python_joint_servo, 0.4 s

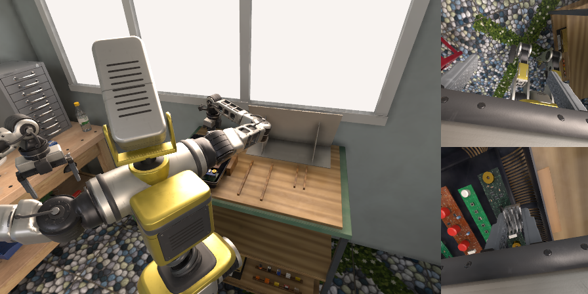R joints 38 70 -28 89 -104 91 -17, 450 -462 104, 16 7 -98, 43 -90 1, 23. L joints 118 65 -86 131 -61 104 -110, 290 230 278, 0 0 -100, 0 -100 0, 110. Torso joints 366. Base. Camera -480 136 768, 68 -48 -56, -60 -80 -5
right.servo_j([0.657, 1.217, -0.488, 1.550, -1.817, 1.585, -0.294])
right.gripper.move(0.023)
left.servo_j([2.063, 1.134, -1.503, 2.279, -1.069, 1.812, -1.926])
left.gripper.move(0.110)
torso.move(0.366)
base.move(0.000, 0.000, 0.000)

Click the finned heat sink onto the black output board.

right.servo_j([0.552, 1.224, -0.461, 1.633, -1.800, 1.536, -0.341])
right.gripper.move(0.000)
left.servo_j([2.064, 1.135, -1.503, 2.280, -1.069, 1.812, -1.926])
